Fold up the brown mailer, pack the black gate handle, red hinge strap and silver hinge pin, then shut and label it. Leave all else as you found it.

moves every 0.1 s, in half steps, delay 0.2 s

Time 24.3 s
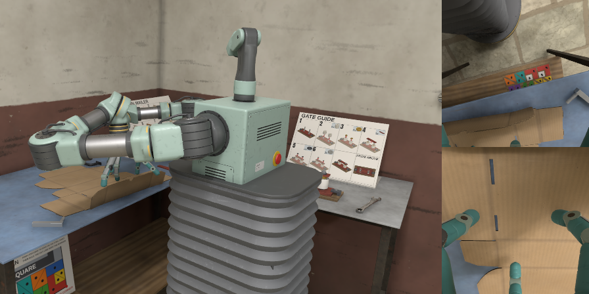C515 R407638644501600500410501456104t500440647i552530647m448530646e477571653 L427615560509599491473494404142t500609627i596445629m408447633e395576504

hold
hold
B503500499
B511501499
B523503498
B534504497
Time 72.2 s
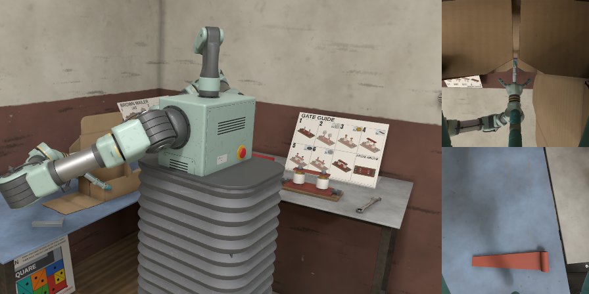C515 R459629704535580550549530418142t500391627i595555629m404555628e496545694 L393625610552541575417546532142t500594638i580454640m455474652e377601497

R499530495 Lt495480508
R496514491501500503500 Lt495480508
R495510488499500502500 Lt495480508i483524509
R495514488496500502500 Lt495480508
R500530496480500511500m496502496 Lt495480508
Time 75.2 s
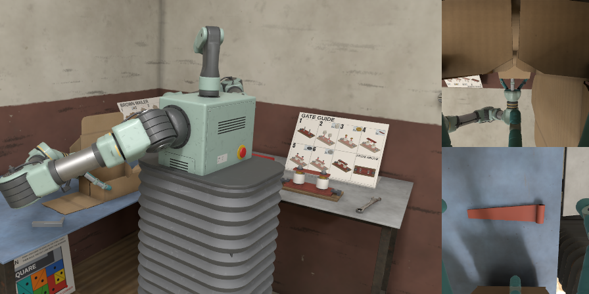C515 R452628689506599511543507410142t500410639i571541645m429541646e516553698 L393625610552541575417546532142t500593639i581454639m455474652e377601497

R466454427502500504500t500488495i520512489m472517482 Lt495482507
R464460426t500501502i504502498m488508491 Lt495482507
R463466423502500504500t500502501i501500500m493505494 Lt495482507i479525510
R464470422t500504503i497498503m499501500 Lt495482507
R463470416503500502500t500503502m501500502 Lt495482507
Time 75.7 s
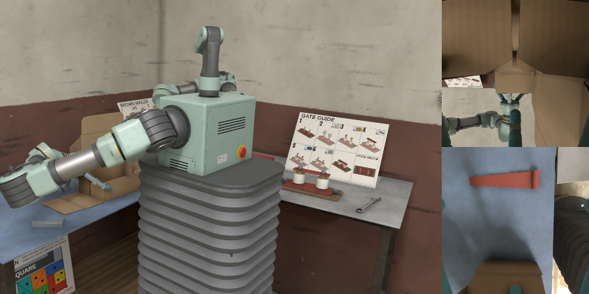C515 R444618675504599512542509410142t500404638i583548638m412551634e506547696 L393625610552541575417546532142t500593639i581454639m455474652e377601497

R467472421m503498504 Lt495482507
R478482443503498499500m500501500 Lt495482507
Lt495483507
R498496492m498502499 Lt495483507
Rm497503498 Lt495483507
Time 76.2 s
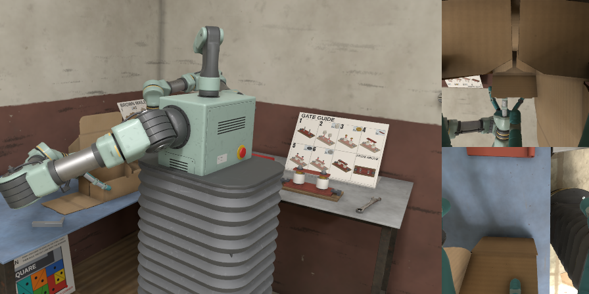C515 R438613660504599515542512410142t500407640i580546640m420546640e492544692 L393625610552541575417546532142t500593639i581454639m455474652e377601497

Lt495483507
Rm496503497 Lt497489505i484513508
Rm495504496 Lt499498501i497504502
Lt500501500i501500500m499499501
Lt500502500i502500499m498499501
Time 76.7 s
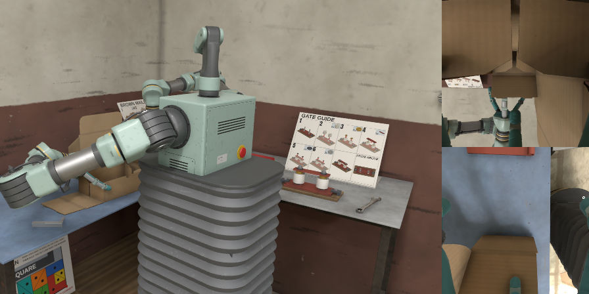C515 R437613659504599514542512410142t500408640i580546640m421545641e491543692 L393625610552541575417546533142t500593639i581453639m455474652e377601497

Lt500503500i502500499m496498501
Lt500503498i504499498m492495501
Lt500506494i512494491m471483490
Lt500511488i513493490m462478482
Rm497501498 Lt500514486i508495493m463479479
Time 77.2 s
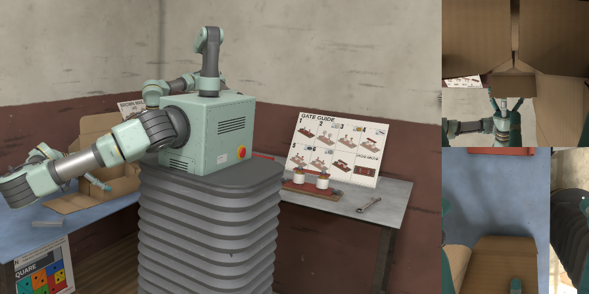C515 R437613659504599514543511410142t500408640i580546640m419548640e491543692 L393625610552541575417545532142t500599637i587450635m448470653e377601497

Rm498500499 Lt500509490i502498498m476486483
Lt500505495
Rm499499500 Lt500503498m495497495
Rm500499500 L503498502t500503499i499500501
Rm500499501 L509496508500502500500t500502499
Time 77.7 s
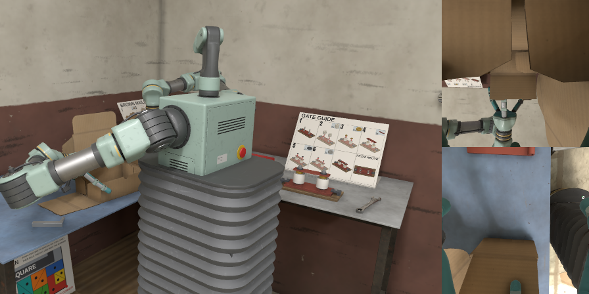C515 R437613659504599514543511410142t500407640i580546640m418548638e491543692 L393625610552541575417546532142t500607628i597444627m406446630e377601497

Rm501499501 L514496512
Li498501502
Li498501502
Li498501502
Li498501502
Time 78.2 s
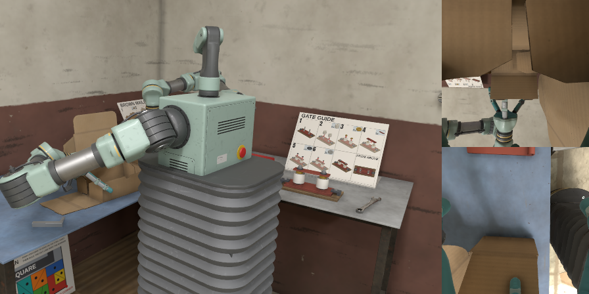C515 R437613659504599514543511410142t500407640i580546640m421546641e491543692 L394625612553541575417546533142t500609627i597444628m405445629e377601499

Lt500499500i497501502
R499500490t500501500i498499501m500501500
R490506466504504498500t500509504i488493506m511494505
R479512441507506495500t500518507i476486510m523487509
R471522435511506493500t500528508i461478509m538479508
R469528443511504493500t500499501i504502499m494504499 Lt500501500i501500500
R474536457t500490498m479513494 Li501500499
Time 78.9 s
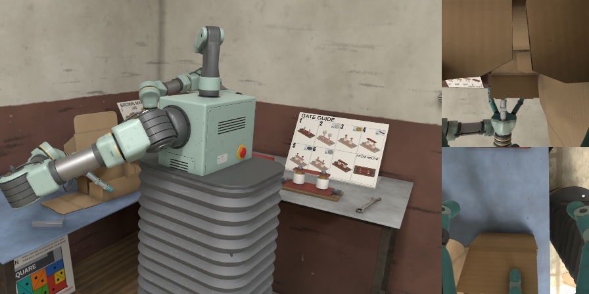C515 R435614654505599516541513410133t500421646i564537648m439535648e486544690 L395625612553541575417546533142t500608627i594445630m405445629e377601499

R480542467505500496500t500490499i518511496m470517493e444520472
R488548477t500499500m479512492
R494548487t500503501i498499501m497501499 Li501499499
R499542495499500502500t500510502i487492503m516491505
R501534498t500518504i476486505m529483508 Li502499498
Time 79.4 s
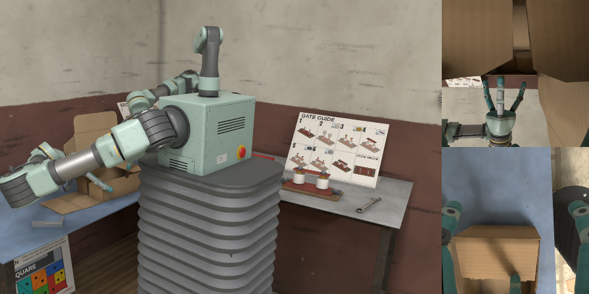C515 R430623645509597521540515410142t500419647i571541647m422545644e472547683 L394625612553541575417546533142t500610627i594446630m405445629e377601499

R501520498499500502500t500529504i462478503m542476506
R499510497t500527501i465480499m539478500 L501496498t500495504i495503503m505503503
R499502495t500527497i467481493m537479493 L494494487i495503503
R497500494t500477496i524515496m476514496 L485488475m504503503
R497500494t500484496i524517495m475515495 L475474463
